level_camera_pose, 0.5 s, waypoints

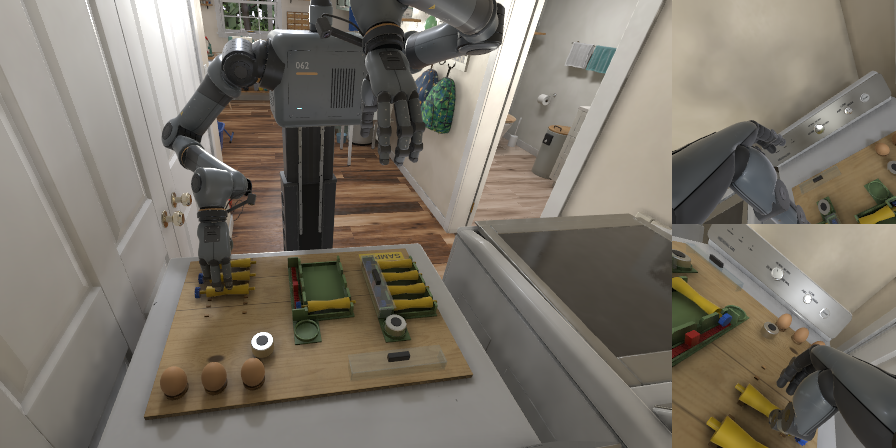R -233 556 594, 1 100 1, 17 1 -99, 30, tips 16 24 123, 26 70 125, 6 70 124, -13 40 67. L 77 186 530, 0 100 0, -27 0 96, 96, tips 17 13 122, 29 -106 123, 6 -107 125, -18 -107 121. Base. Camera 1546, 3 55 83, 100 -5 0
R442639399501600501517501401030t500500500i500500500m500500500r500500500 L519547382500600500473500596096t500500500i500500500m500500500r500500500 B500500500

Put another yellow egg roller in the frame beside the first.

R442648399500600501517501402031r500500499 L520547382
